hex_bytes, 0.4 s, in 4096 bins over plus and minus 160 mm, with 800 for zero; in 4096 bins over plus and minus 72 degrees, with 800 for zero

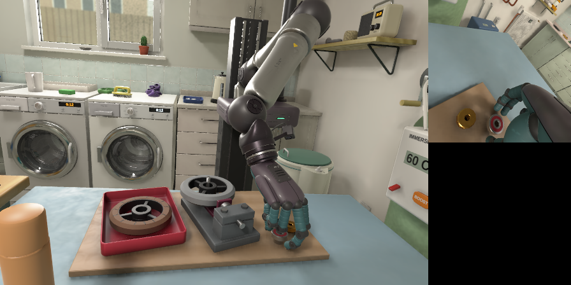R 148 296 445, 0 100 0, 56 0 -83, 41, tips 15 19 125, 24 75 125, 6 75 126, -10 40 66, -22 39 60. Camera 330, 2 28 96, 100 -7 0

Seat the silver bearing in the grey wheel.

80A7FE7FC800800800BA68008677FD80179D7FC80078A800800800800800800800
